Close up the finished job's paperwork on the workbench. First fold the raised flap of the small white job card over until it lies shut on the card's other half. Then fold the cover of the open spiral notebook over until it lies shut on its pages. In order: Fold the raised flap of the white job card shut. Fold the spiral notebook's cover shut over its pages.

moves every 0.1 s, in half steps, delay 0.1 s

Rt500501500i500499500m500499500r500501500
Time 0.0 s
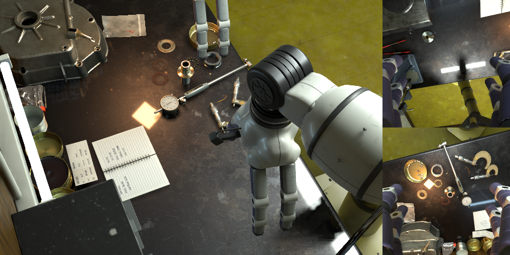C555 R510789541500600500520500402202t529383735i529616735m471616735r471384735e580723634 L537770407500600500480500598202t529617735i529383734m471383734r471617734e622694325

R486506482497498505500t500512500i500488500m500488500r500512500
R465514457494496513500
R450520438491496518500t500510499i500490499m500490499r500511499e486512478
R445520434490496522500t500506499i500490499m500490499r500510499e488510479
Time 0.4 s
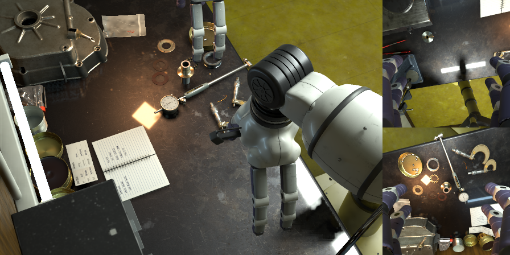C555 R505791535495600497521498402184t529395735i529605735m471605735r471395735e579724632 L537770407500600500480500598202t529617735i529383734m471383734r471617734e621694325

R448518433489494523500t500505500i500489500m500489500r500511500e488512483
R448520433487494523500t500506500i500488500m500488500r500512500e488516488
R446520432487496523500t500508500i500488500m500488500r500512500
R445522434487496523500t500508500i500488500m500488500r500512500
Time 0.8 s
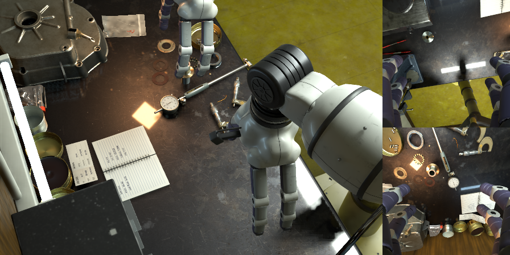C555 R493795520481598489526494403162t529403734i529591735m471591735r471409735e576727626 L537770407500600500480500598202t529617735i529383734m471383734r471617734e622694325

R447520435486494524500t500508500i500488500m500488500r500512500
R449520435486494524500t500508500i500495500m500495500r500505500e489520490
R447518435486496524500t500509500i500495500m500495500r500505500
R446520432488496525500t500510500i500496500m500496500r500503500
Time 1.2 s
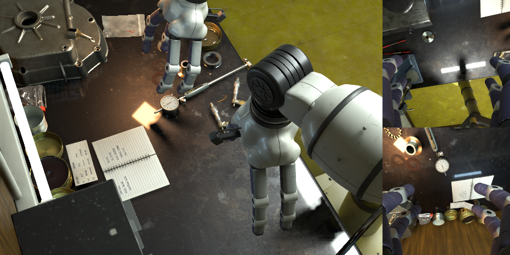C555 R481799505468593481530491405140t529414734i529579734m471579734r471421734e572732621 L537770407500600500480500598202t529617735i529383734m471383734r471617734e622694325

R445522434488494525500t500499500i500497500m500497500
R446522436486494524500t500504500i500488500m500488500r500512500e487526485
R447520435487496523500t500504500i500499500m500499500r500501500e489524481
R446520432486496524500t500504500i500498500m500498500r500502500e486530478
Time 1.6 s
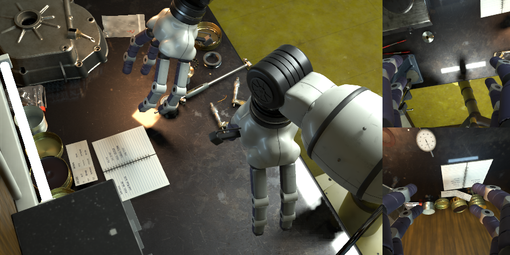C555 R469804491456585472535488407126t529420734i529571734m471571734r471429734e569737615 L537770407500600500480500598202t529617735i529383734m471383734r471617734e622694325

R446522432486494524500t500503500i500505500m500505500r500495500e486532478
R446522436486494524500
R447522435486494524500
R445520434486496524500
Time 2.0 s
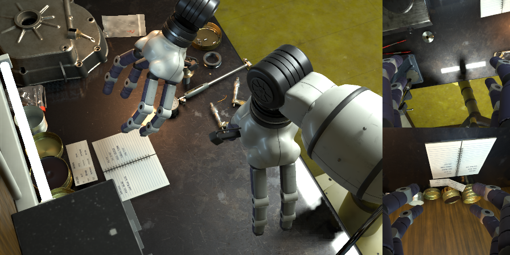C555 R457808476445575464541486410125t529424734i529575734m471575734r471425734e566744607 L537770407500600500480500598202t529617735i529383734m471383734r471617734e622694325

R447522435489496523500
R447520435489496523500e490538462
R447522435486496524500e489542459
R445522434486496524500e491548458
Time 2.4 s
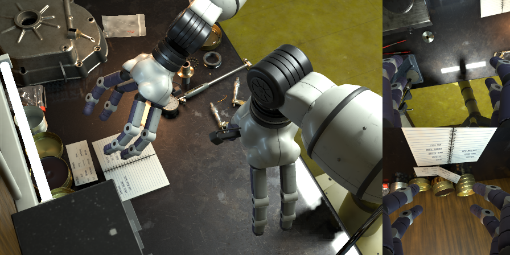C555 R445812461437564456546486412125t529424734i529575734m471575734r471425734e563753598 L537770407500600500480500598202t529617735i529383734m471383734r471617734e621694325

R460518450489496519500
R483506476
R496498498
hold
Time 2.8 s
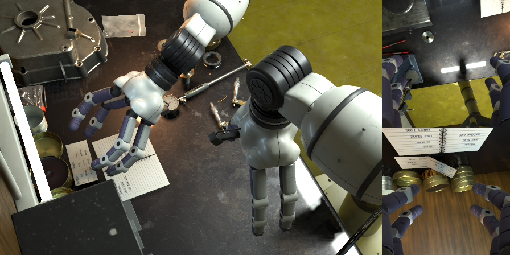C555 R439814453432555451549485414125t529424734i529575734m471575734r471425734e562760591 L537770407500600500480500598202t529617735i529383734m471383734r471617734e622694325

hold
hold
hold
hold
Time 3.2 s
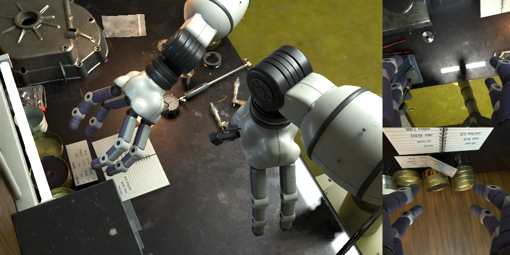C555 R438814453432554451549485414125t529424734i529575734m471575734r471425734e562760591 L537770407500600500480500598202t529617735i529383734m471383734r471617734e622694325

R501500498
hold
hold
hold
Rm500512499r500488499
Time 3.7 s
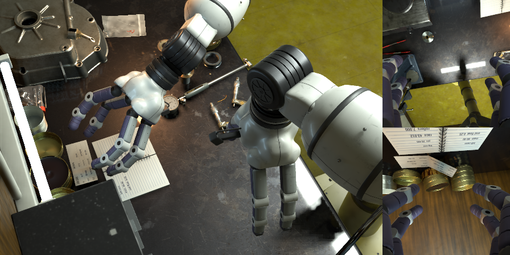C555 R439814452432554451549485414125t529424734i529575734m471575734r471425734e562760591 L537770407500600500480500598202t529617735i529383734m471383734r471617734e621694325

Rm500511499r500489499
Rm500513499r500487499
Rm500513498r500487498
Rm500513498r500487498
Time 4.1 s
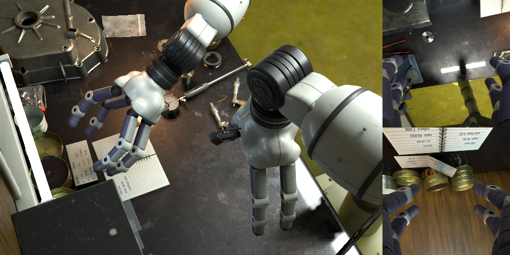C555 R439814452432554451549485414125t529425734i529575734m471585734r471415734e562760591 L537770407500600500480500598202t529617735i529383734m471383734r471617734e622694325

Rm500513497r500487497
Rm500513497r500487497
Rm500513497r500487497
Rm500513496r500487496
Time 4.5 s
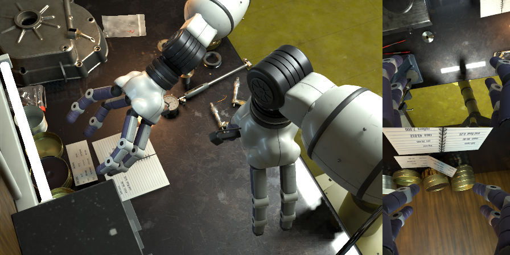C555 R439814452432554451549485414125t529425734i529575734m471603731r471397731e562760591 L537770407500600500480500598202t529617735i529383734m471383734r471617734e622694325

Rm500513496r500487496
Rm500513495r500487495
Rm500513495r500487495
R496506498m500510496r500490496
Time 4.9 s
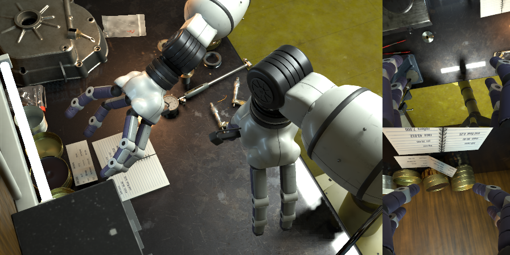C555 R439814452432554451549485414125t529425734i529575734m471619726r471381726e562760591 L537770407500600500480500598202t529617735i529383734m471383734r471617734e622694325

R478534491m500507497r500493497
R459562484m500505498r500495498
R454576485m500504499r500496499
R461568488501502503500r500497499e499546455
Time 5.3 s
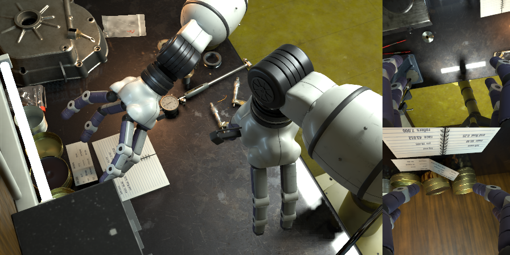C555 R434821451433555451550485415125t529424734i529575734m471630722r471370722e561765586 L537770407500600500480500598202t529617735i529383734m471383734r471617734e622694325

R475550492505502504500m500503499r500497499e502528463
R486538493506502505500m500503499r500497499e500514467
R489524499511502505500m500503499e502510477
R495518506513502504500m500503499r500497499e502512486
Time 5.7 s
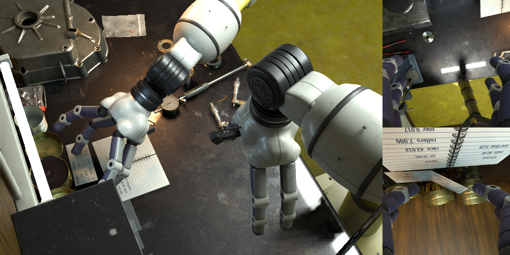C555 R428832448432555452550488414125t529424734i529575734m471634721r471366721e562772578 L537770407500600500480500598202t529617735i529383734m471383734r471617734e621693325

R492506516509502504500m500503499e497514501
R492506525505502503500m500503499r500497499e497512512
R489506528m500503499
R491504522m500503499r500497499
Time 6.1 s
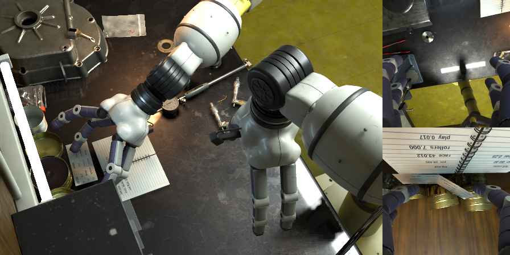C555 R427835452430556457549495413125t529424734i529575734m471637720r471363720e562775577 L537770407500600500480500598202t529617735i529383734m471383734r471617734e622694325

R497504512m500503499
R501506503m500503499r500497499
R500506500m500503499
R500506500m500503499r500497499
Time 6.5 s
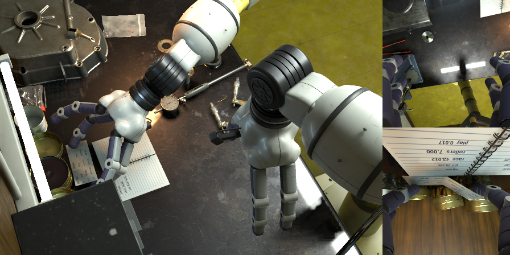C555 R426836455430556457550495413125t529424734i529575734m471641718r471360719e561776580 L537770407500600500480500598202t529617735i529383734m471383734r471617734e622694325

Rm500503499r500497499
Rm500503499
Rm500503499r500497499
Rm500503499r500497499
Rm500503498r500497499
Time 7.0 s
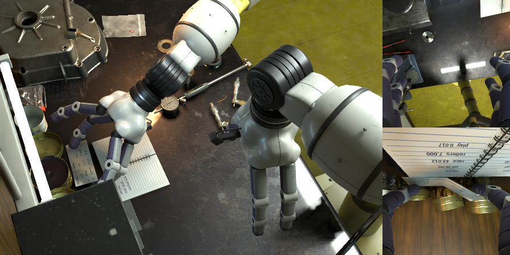C555 R426836455429556457549496413125t529425734i529575734m471647716r471354717e561776580 L537770407500600500480500598202t529617735i529383734m471383734r471617734e622694325

R500504500m500504498r500497499
R500506500r500497498
Rm500503499r500497498
R498506499m500503498r500497498
Rm500503498r500498499
Rm500503498
Ri500488500m500496504r500498499
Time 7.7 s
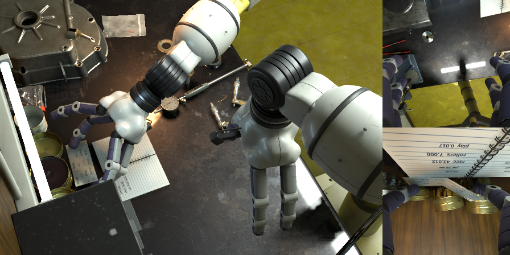C555 R425837455429556457549496413125t529425734i529575734m471654713r471349714e562776579 L537770407500600500480500598202t529617735i529383734m471383734r471617734e622694325

Rm500491507
Ri500487500m500488508r500498500
Ri500487499m500488507r500498499
Ri500487499m500488507r500497499
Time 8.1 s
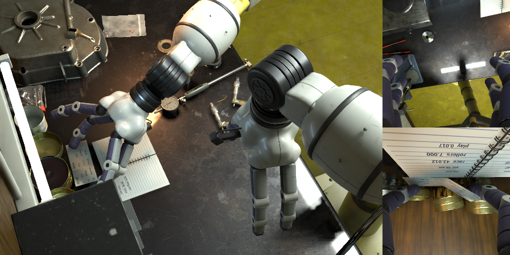C555 R425837455429556458549496413113t529425734i529564734m471646718r471346713e562776579 L537770407500600500480500598202t529617735i529383734m471383734r471617734e622694325

Ri500487499m500488507r500496498
Ri500487498m500488506r500496497
Ri500488498m500487506r500495496
Ri500488497m500487505r500495496
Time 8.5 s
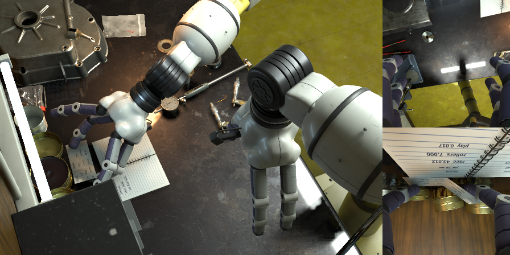C555 R425837455429556458549496413097t529425734i529548733m471632727r471342711e561776579 L537770407500600500480500598202t529617735i529383734m471383734r471617734e622694325

Ri500488497m500487505r500497498
Ri500488497m500487505r500498499
R500506500i500489497m500487504r500499499
Ri500490497m500487504
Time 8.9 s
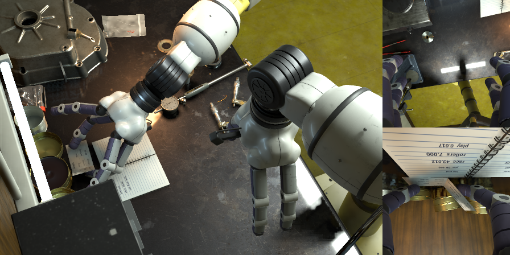C555 R425837455429556458549496413082t529425734i529533729m471615733r471337707e561776579 L537770407500600500480500598202t529617735i529383734m471383734r471617734e622694325

Ri500491498m500487504
Ri500491498m500487503
R499504502i500492498m500487503
R499502502495500497500i500492498m500487502
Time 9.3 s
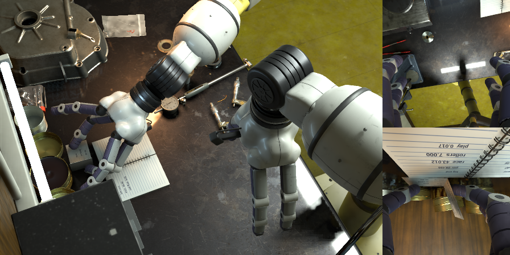C555 R425837455429556457549496413070t529426734i529521726m471599738r471337706e561776579 L537770407500600500480500598202t529617735i529383734m471383734r471617734e622694325

Ri500492498m500486502
R499504502495500497500i500492498m500486502
R499504502i500492498m500486501
Ri500492498m500486501
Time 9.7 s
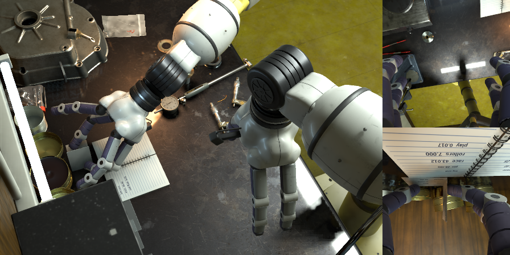C555 R425836455430556456549494413060t529426734i529511724m471582741r471337706e561777580 L537770407500600500480500598202t529617735i529383734m471383734r471617734e622694325

Ri500492498m500486500
Ri500492498m500487500
Ri500492497m500487500
Ri500492497m500487499
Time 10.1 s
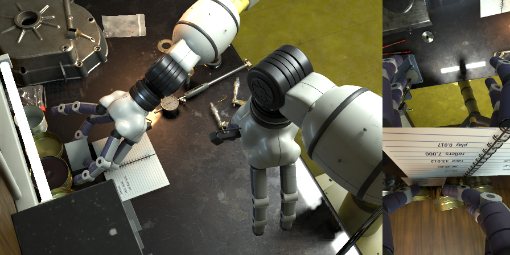C555 R426836455430556456549494413051t529426734i529503722m471567741r471337706e561777580 L537770407500600500480500598202t529617735i529383734m471383734r471617734e622694325

Ri500492497m500487499
Rm500487499
Rm500487498
R497488507m500487498
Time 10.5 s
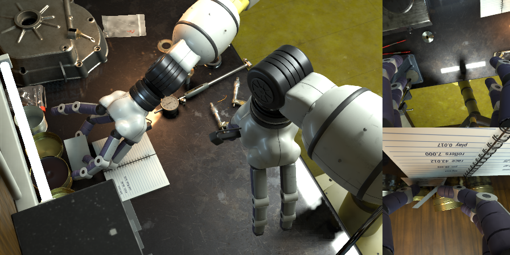C555 R426836455430556456549494413041t529426734i529492718m471549740r471337706e561777580 L537770407500600500480500598202t529617735i529383734m471383734r471617734e622694325

R496466513496500498500m500487497
R494434517495500497500m500487497
R495414515493500497500m500487497
R501412498491498496500m500488496e500458509
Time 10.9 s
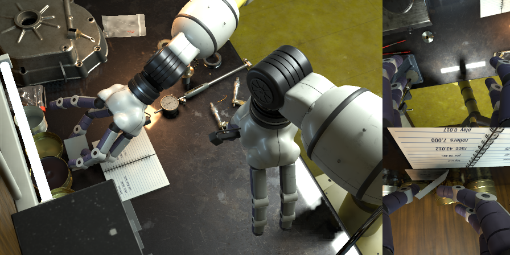C555 R425830457430555455549492413041t529425734i529491718m471533737r471337706e561774583 L537770407500600500480500598202t529617735i529383734m471383734r471617734e622695325

R509432478491498496500m500488496
R511464463492500498500m500488496
R512504461494500499500m500488495
R506540474496500500500m500488495
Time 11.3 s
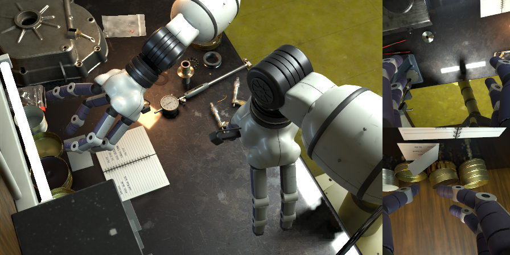C555 R426815453432555451549485414041t529425734i529491718m471518732r471337706e561768583 L537770407500600500480500598202t529617735i529383734m471383734r471617734e622694325

R502562487496500500500m500488495
R500570500496500500500m500489494
R498566504m500489494
R498550504m500489494e499522502
